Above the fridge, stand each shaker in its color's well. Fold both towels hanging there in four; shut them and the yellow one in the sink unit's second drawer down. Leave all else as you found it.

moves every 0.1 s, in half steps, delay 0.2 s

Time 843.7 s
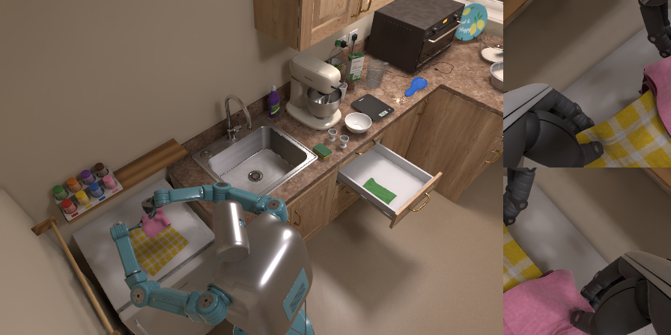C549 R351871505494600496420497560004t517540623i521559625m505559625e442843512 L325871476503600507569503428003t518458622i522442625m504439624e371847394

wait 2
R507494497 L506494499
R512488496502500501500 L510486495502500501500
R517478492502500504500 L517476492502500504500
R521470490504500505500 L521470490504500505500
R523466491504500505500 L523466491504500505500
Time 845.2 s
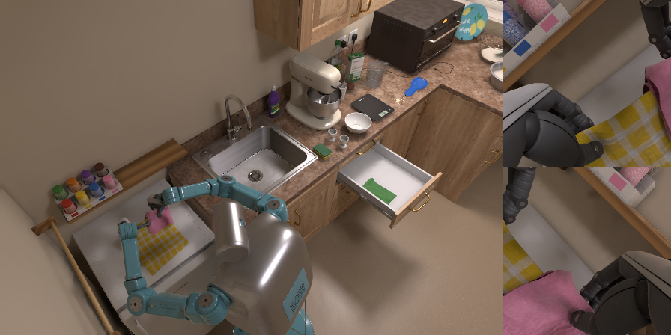C549 R363855501486599502420487558004t517540623i522559625m505558624e447840519 L337855471496599513569512428003t517458622i521442625m504439624e369847386

R528470494502498504500 L529470492504498505500
R528470494503498502500 L529470492e495488492
R528470494503500502500 L529470492503500502500
R525472495503500502500 L526472493503500502500
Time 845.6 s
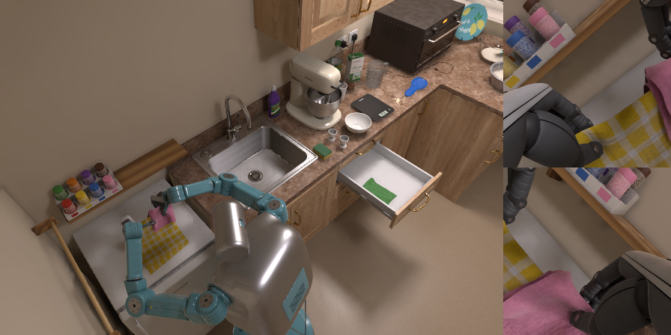C549 R369849499483598504420484558004t517540623i522559625m505558624e449838522 L343849470492598516569517429003t517458622i521442625m504439624e369846384

R522476495502500504500 L522478495
R517484496 L517484496501500503500
R511490498 L511488498
hold
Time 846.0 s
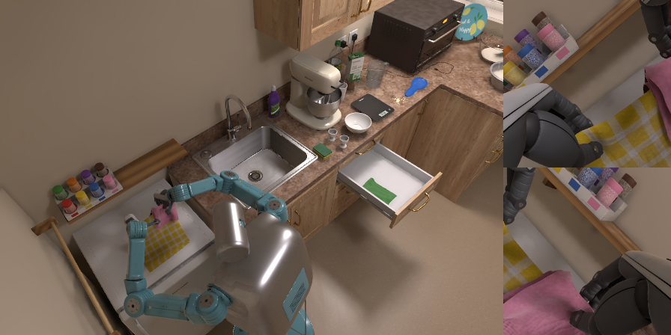C549 R374843498481598506420480557004t517540623i522559625m505558624e450837524 L348843468491598518569519430003t517458622i521442625m504439624e368844384

hold
L500500500
R500500500502498501500
hold
hold
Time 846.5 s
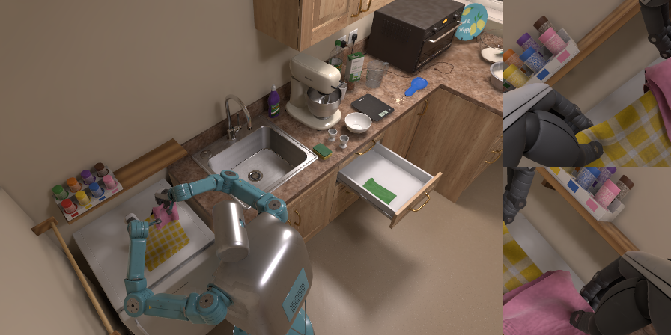C549 R375842498481598506420481557004t517540623i522559625m505558624e450836524 L349842468490598518568520430003t517458622i521442625m504439624e368843384

hold
R500498500 L500498500
R502490501e500494496 L500490500e503496502
R503478499e500492488 L503478499502498501500e509488504
R503466499e501484479 L504466498e514476504
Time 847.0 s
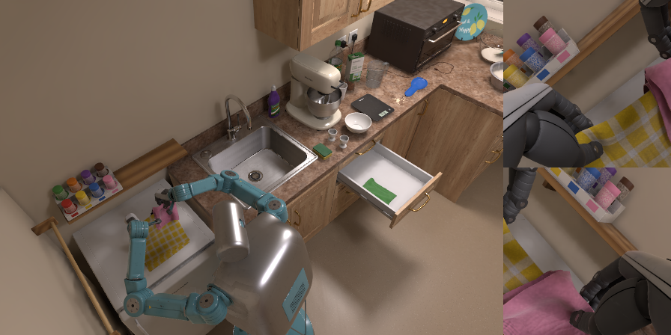C549 R375842498480598507420480556004t517540623i522559625m505558624e451836524 L349842468490598518568520430003t517458622i521442625m504439624e368843384

R502456497e502476478 L503456499e517464506
R501446498e502466475 L500446500e516456508
R500448500502500501500e504464479 L500448500e517456506
R500452500e506464480 L501452498e517458504
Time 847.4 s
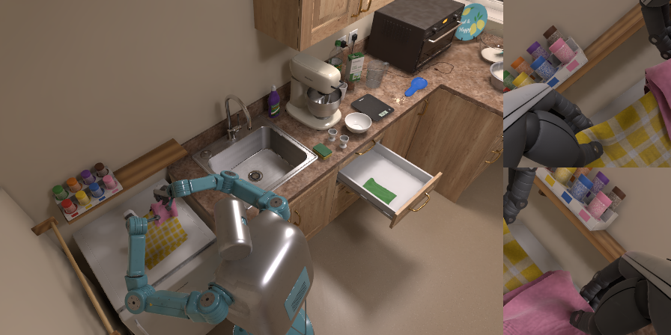C549 R375833497480598507420480556004t517540623i522559625m505558624e451833521 L350833468489598518569520431003t517458622i521442625m504439624e371838385

R500456500e506464483 L500456500e516458501
R500458500e508464484 L500458500e514458500
R500460500e507464485 L500458500e514458500
R500458500e505464484 L500458500e513460501
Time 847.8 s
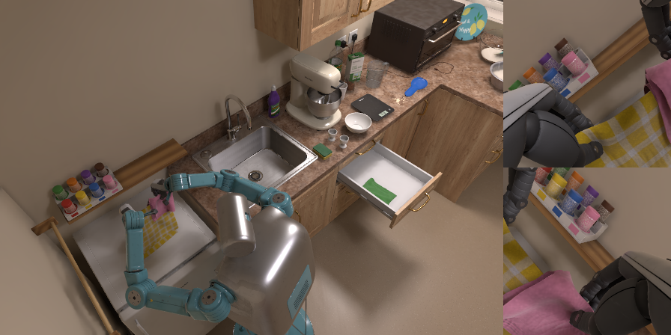C549 R375823497480598507420479556004t517540623i522559625m505558624e452825516 L350823468490598518569520431003t517458622i521442625m504439624e374829386

R500460500e505464484 L500460500e513462501
R500460500e505464484 L499462502e513462501
R500460500e505464484 L499460502e513460501
R499462502e505466484 L500460500e513460501
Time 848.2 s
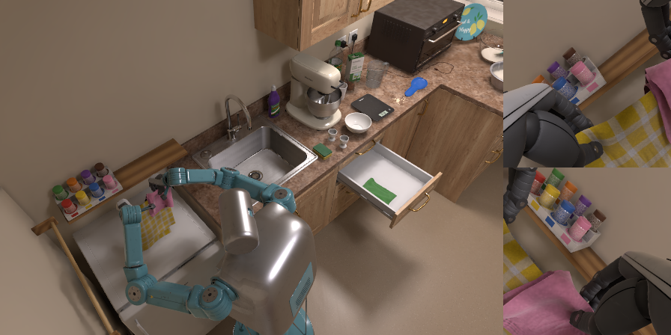C549 R375814497480598508420479556004t517540623i522559625m505558624e453817513 L350814468490598518569520430003t517458622i521442625m504439624e377820386

R499462502e504466483 L498462499e513462501
R500462500e503468481 L497464501e514464504
R500468500e503472481 L499468502e514466504
R499480502498500499500e504482483 L500478500e512476503
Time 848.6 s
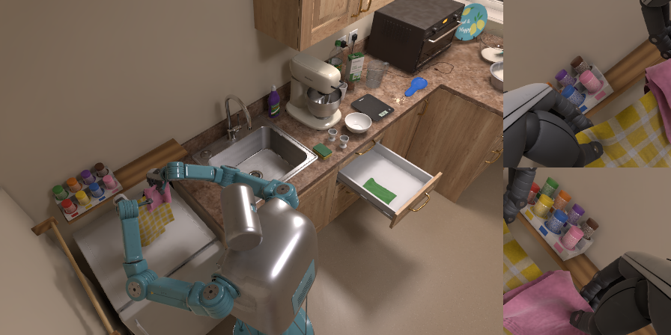C549 R375806497480598508420479556004t517540623i522559625m505558624e454809509 L349806468490598518569520431003t517458622i521442625m504439624e380811387

Re500496486 Le509492504
R497500501 L497502501
hold
hold
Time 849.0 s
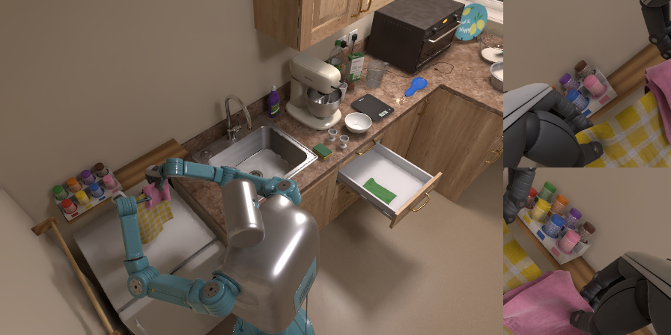C549 R375802497481598507420480556004t517540623i522559625m505558624e455806506 L349802468490598518569520431003t517458622i521442625m504439624e383806387

hold
hold
hold
hold
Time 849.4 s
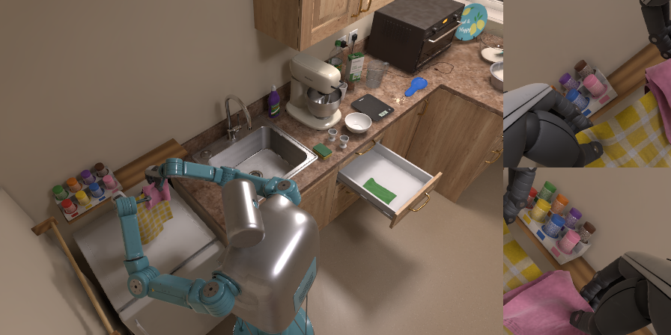C549 R374802498480598507420480556004t517540623i522559625m505558624e455806506 L349802468490598518569520431003t517458622i521442625m504439624e383807388

hold
hold
hold
hold
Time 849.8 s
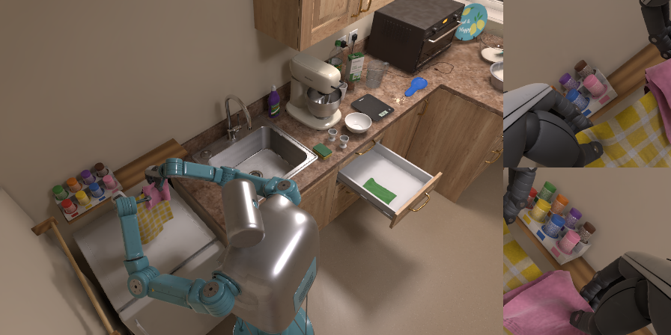C549 R374802498480598507420480556004t517540623i522559625m505558624e455806506 L349802468489598518569520431003t517458622i521442625m504439624e383807388

hold
hold
hold
hold
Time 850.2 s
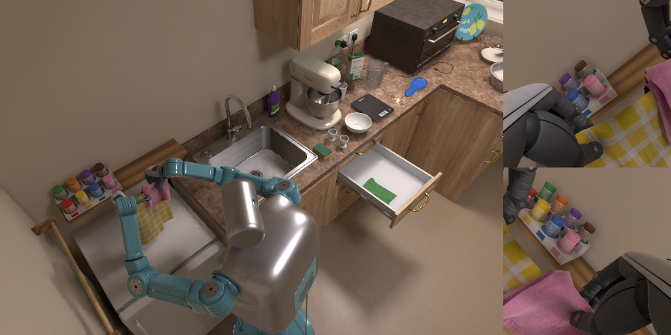C549 R374802498480598507420480556004t517540623i522559625m505558624e455806506 L349802468489598518569520431003t517458622i521442625m504439624e383807388

hold
R500496500 L501494498
R503482499e495494485 L503482499e505488508
R503464499e496484473 L503464499e511474512
R503452499e496470469 L501450498e516460513
R501446498e497460472 L501446498e514454511
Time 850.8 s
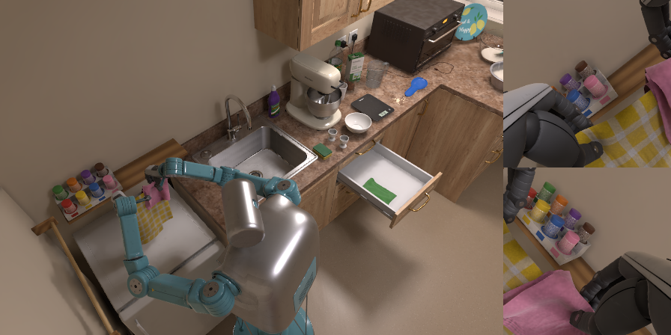C549 R374801498480598507420480557004t517540623i522559625m505558624e454806505 L349801468490598518569520431003t517458622i521442625m504439624e383806388

R500454500e499462476 L500454500e513458509
R499460502e500466478 L497460501e512460508
R499462502e500468478 L499464502e512464508
R500474500e502476478 L500474500e513472506
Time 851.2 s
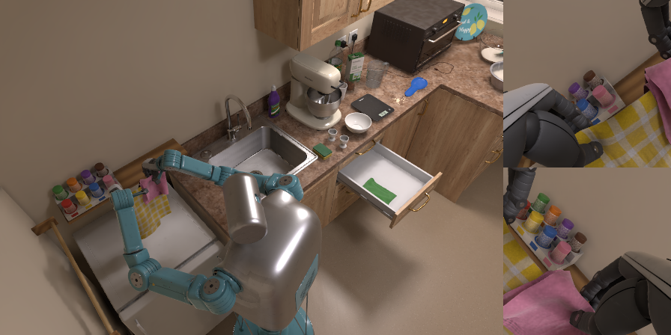C549 R375790497481598507420480556004t517540623i522559625m505558624e454798498 L349790468490598518569521431003t517458622i521442625m504439624e386797391

R500490500e503492481 Le511486505
hold
L499502502
hold
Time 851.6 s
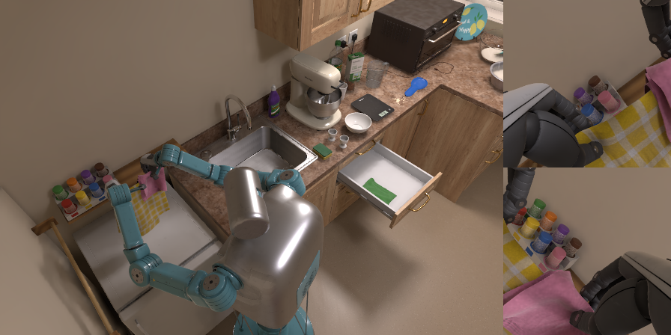C549 R375784498480598506420480556004t517540623i522559625m505558624e454793494 L349784468490598518569520431003t517458622i521442625m504439624e389791392

hold
hold
hold
hold
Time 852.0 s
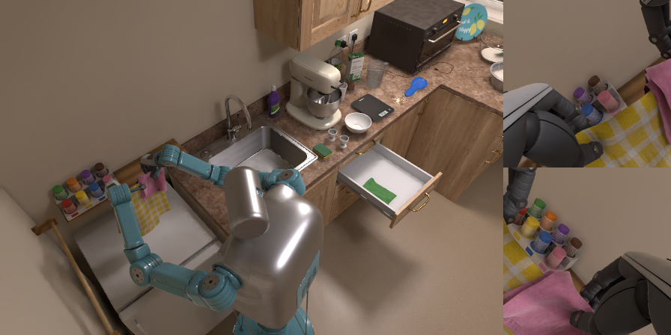C549 R375785498480598507420480556004t517540623i522559625m505558624e454794494 L349785468490598518569520431003t517458622i521442625m504439624e389791392

hold
B496499499
B488497498
B478494497
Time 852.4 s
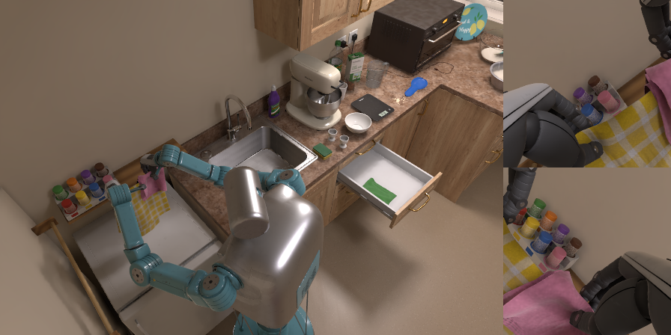C549 R375785498480598507420480556004t517540623i522559625m505558624e454794494 L349785468489598518569520431003t517458622i521442625m504439624e389791392

B469491496
B461489494
B454487493
B447485492
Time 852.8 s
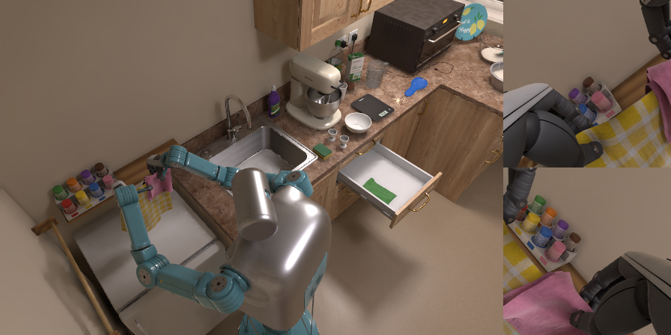C549 R384785496481598507420480557004t517540623i522559625m505558624e464793491 L358785467490598518568520430003t517458622i521442625m504439624e397791390

B442484492
B439483491
L501498498 B438483491
B437483491
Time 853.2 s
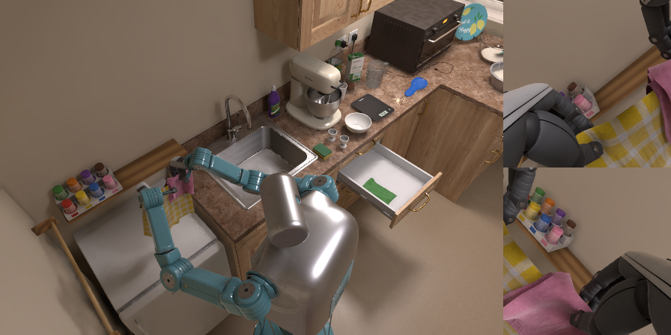C549 R409785492481598507422480559004t517540623i522559625m505558624e489793485 L383785463490598519567520428003t517458622i521442625m504439624e420791385

B438483491
B441484491
B445485491
B450486492
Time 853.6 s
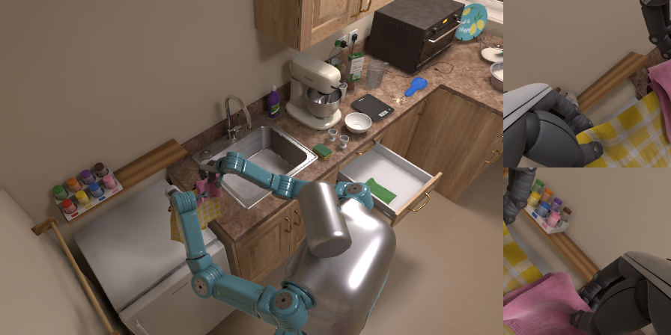C549 R440785485481598508424480561004t517540623i522559625m505558624e519794477 L413785457491598519565520426003t517458622i521442625m504439624e447791379

B456488494
B464490495
B472492496
B481495497
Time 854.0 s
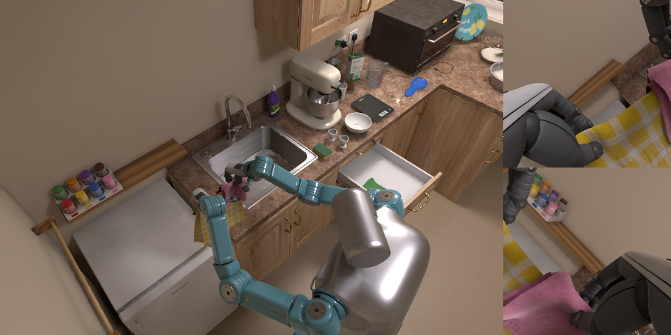C549 R465785480481598508425480563004t517540623i522559625m505558624e543794469 L437784452491598519563521425003t517458622i521442625m504440624e469791373

B491497498
B498498499
B499495500
L499500502498502499500 B497490499
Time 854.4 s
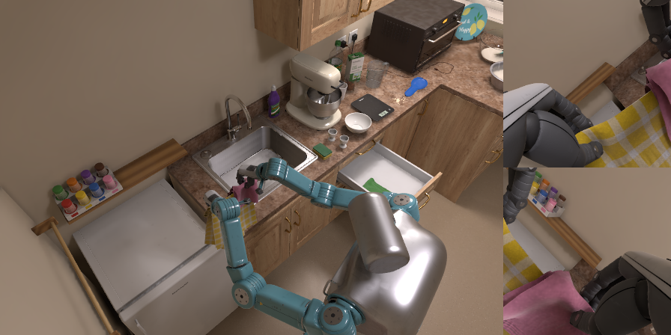C549 R475784477481598509426480564004t517540623i522559625m505558624e553794466 L447784450491598519562521424003t517458622i521442625m504440624e478791371

B495485498
L506496502500500500500 B493480496
B491475496
B490470495
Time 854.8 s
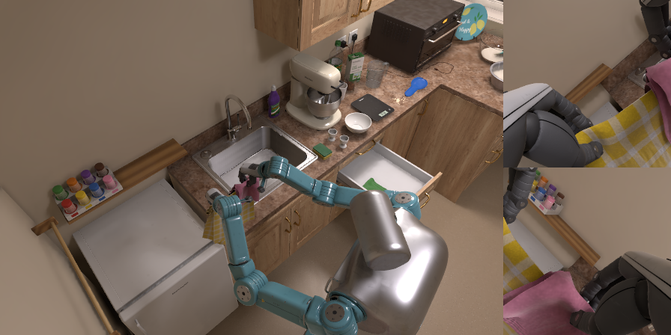C549 R478785480481598509426480564004t517540623i522559625m505558624e557793468 L449784453492598519561520423003t517458622i521442625m504440624e481791374

B489466495
Lm500505498 B487462494
B486458493
B485455492
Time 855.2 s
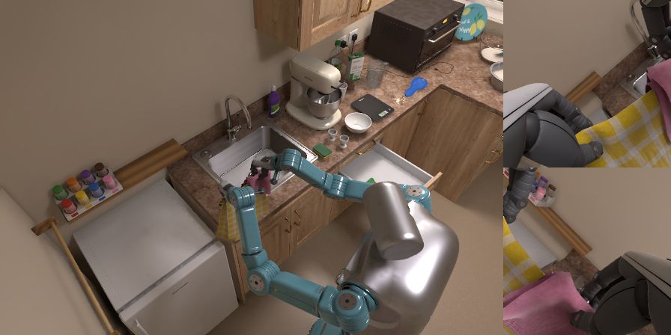C549 R491785489481598509427480565004t517540623i522559625m505558624e569793476 L462785463492598519560520423003t517458622i521442625m504440624e493791383

L502500501 B483451492
B482447492
B481444491
B481442491
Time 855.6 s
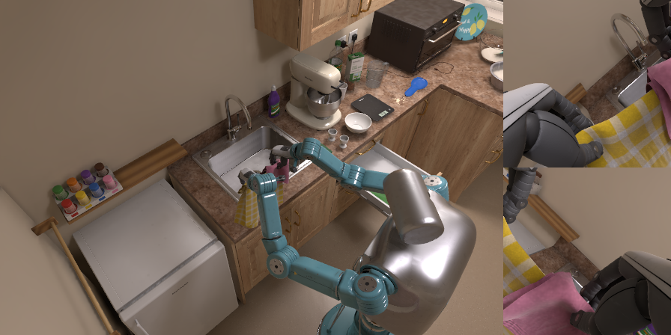C549 R511785503482598509428480567004t517540623i522559625m505558625e590793488 L482785477493598519559520421003t517458622i521442625m504440624e511791397

B480440490
B479437490
B478435490
B477434489
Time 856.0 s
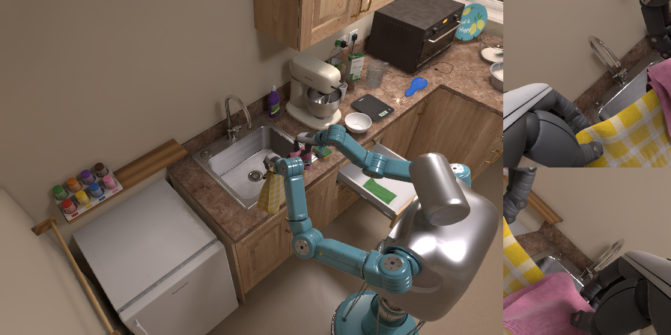C549 R538785521482598510430480569004t517540623i522559625m505558625e616793503 L508785496493598520556520420003t517458622i521442625m504440624e535791414

B477433489
B477433489
B477432489
B477432489
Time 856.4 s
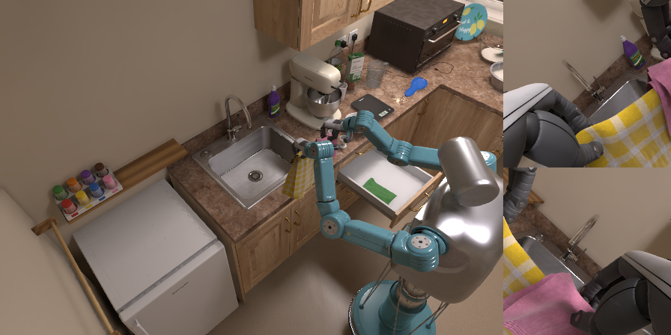C549 R570785539482598510433480571004t517540623i522559625m505558625e647793519 L539785515494598520554520418003t517458622i521442625m504440624e562791433

B477432489
B478433489
B478434490
B478436490
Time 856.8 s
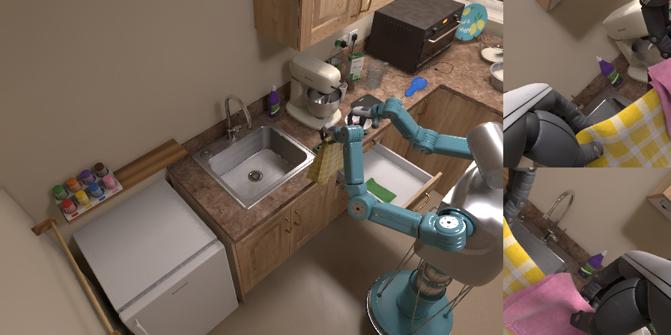C549 R602785557482598511435480574004t517540623i522559625m505558625e679793535 L571785535494598520551520416003t517458622i521442625m504440624e591791451

B479437490
B480439490
B480442491
B481445491
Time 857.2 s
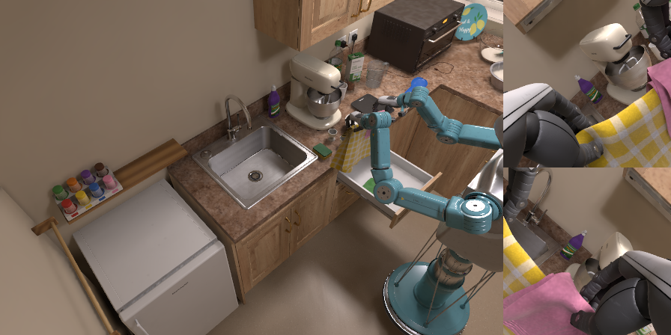C549 R634785573483598512438480576004t516540623i522559625m505558625e710793549 L602785552495598520548520415003t517458622i521442625m504440624e620791468

B482448491
R498500499 B484451492
B485454493
B486458493
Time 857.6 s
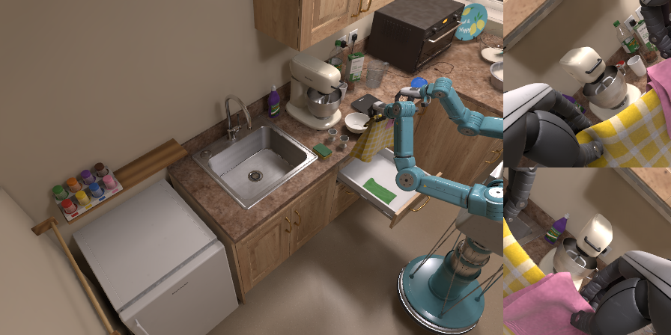C549 R662785587483598512440480577004t516540623i522559625m505558625e737793560 L629785566496598520545520413003t517458622i521442625m504440624e645791481

B487462494
B489466495
B490471495
B492476496
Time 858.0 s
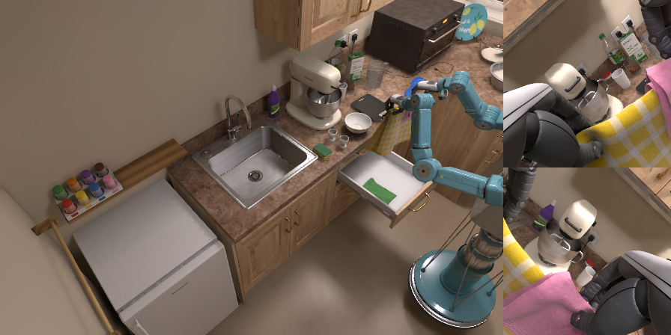C549 R683785596483598512442480579004t516540623i522559625m505558625e758793568 L650785576496598520544520412002t517458622i521442625m504440624e664791491

B494480497
B495485498
B496490498
B498495499
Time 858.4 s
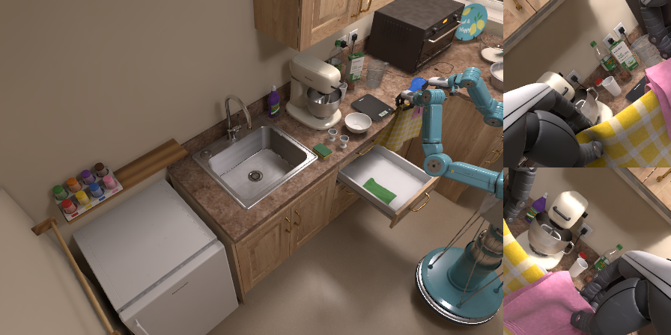C549 R696785602483598513442480579004t516540623i522559625m505558625e770793572 L663784582496598520542520412002t517458622i521442625m504440624e675791497

hold
hold
hold
hold
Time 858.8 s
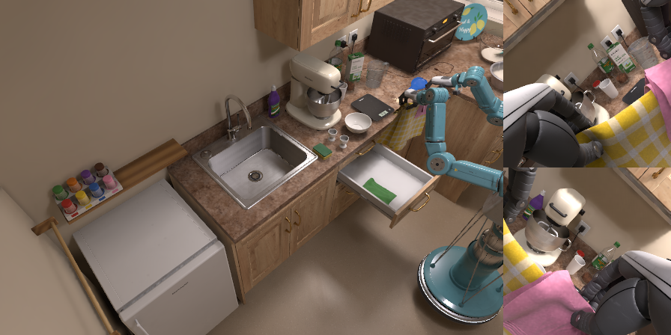C549 R699785603484598513443480580004t516540623i522559625m505558625e773793573 L666784583496598520542520412002t517458622i521442625m504440624e678791498

hold
hold
hold
hold
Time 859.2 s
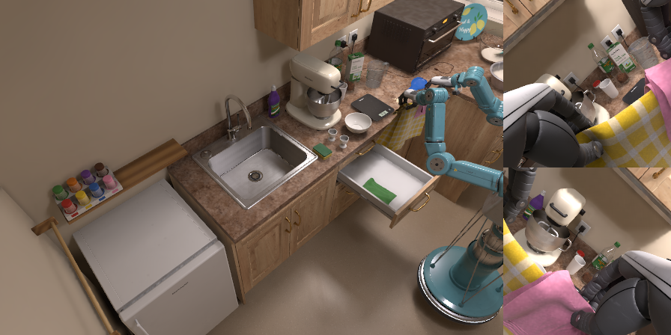C549 R699785603484598513443480580004t516540623i522559625m505558625e773793573 L666785583496598520542520412002t517458622i521442625m504440624e678791498

hold
hold
hold
hold
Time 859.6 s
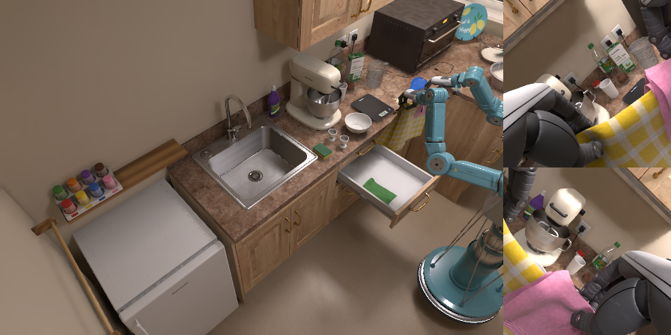C549 R699785603484598513443480580004t516540623i522559625m505558625e773793573 L666785583496598520542520412002t517458622i521442625m504440624e678791498

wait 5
R505496496498498499500 L506496494498498499500
R510492492497498498500e507492512 L512492489497498498500e493490496
R516486489495496497500e511484519 L521486482495496497500e487482491
R521482485493496496500e514478523 L526482479493494496500e491480496
R523480484493496496500e514476523 L528480475492494495500t500483493e492478497
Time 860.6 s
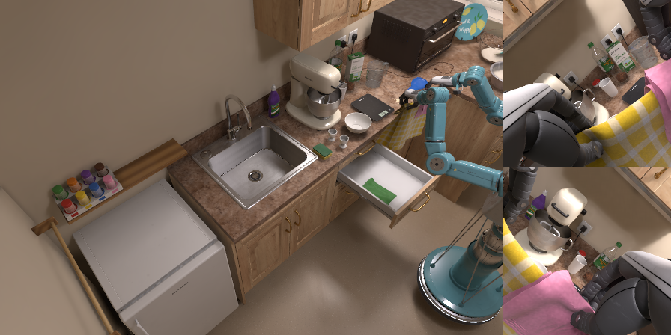C549 R700784602484598511442481579004t516540623i522559625m505558625e774793574 L667784582497598519543519412002t517458622i521442625m504440624e678790498

R524480482493494496500e515476521 L528480475492494495500e491474496
R524482482492494495500e515476521 L529482474492494495500e494478498
R524482482492494495500e514474519 L529484474492494495500i500515494m500506498e498484503
R523486479492494495500e514476519 L527486472492494495500e496484500
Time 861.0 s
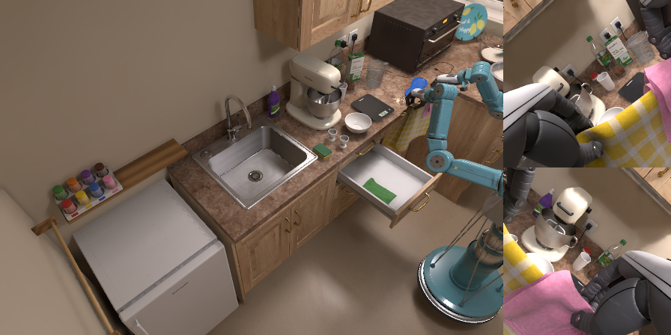C549 R705780598487599506439487578004t516540623i522559625m505558625e777788579 L672780577499599514548513413002t517458622i521441625m504440624e675786497

R524486477492494495500e515476517 L527486472493494493500e490478493
R522488476493494493500e514478516 L527488470493494493500e488474490
R522488476493494493500e515476514 L527490470492494495500e488474490
R520490480492494495500e518476516 L525490473492494495500e489474491
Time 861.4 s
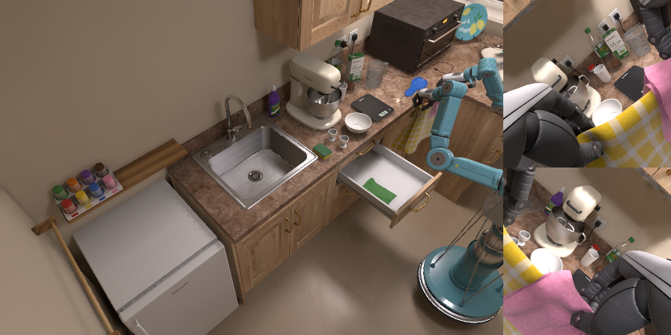C549 R710777594491600500435494576004t516540623i522559625m505558625e780783583 L679777571503600509552506415002t518458623i522442625m504440624e674782497

R518492483493494496500e520474517 L522490476493496496500e489474491
R513494487495496497500e516480513 L517494485495498497500e491480492
R508496491497498498500e507488507 L509496489498498496500t500482492e494486494
R503498495 L504498493e496492495
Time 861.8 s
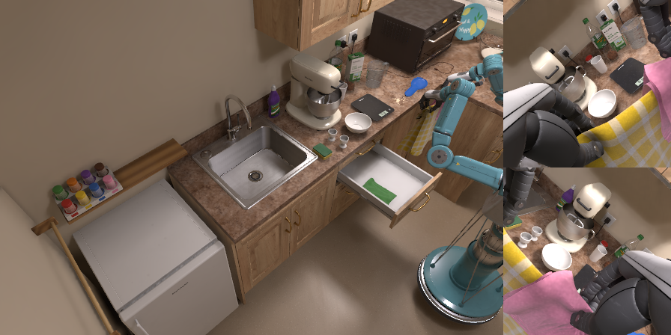C549 R714775589495600495431500573004t516540623i522559625m505558625e784778586 L684775565506600503555499417002t518458623i522442625m504440624e671776494

R502498501498500499500
hold
R500500500
hold
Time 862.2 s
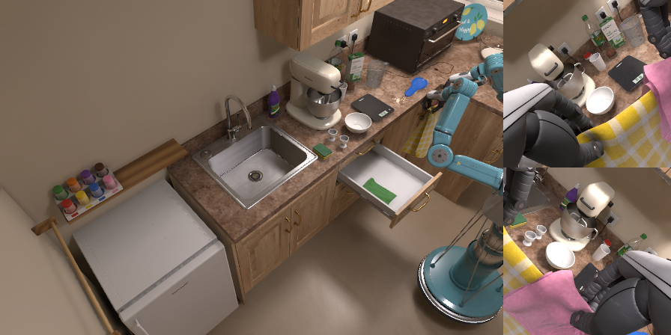C549 R716774587496600493431502572004t516540623i522559625m505558625e785777587 L685774563508600503556498417002t518458623i522442625m504440624e670774493

hold
hold
R498500499
hold
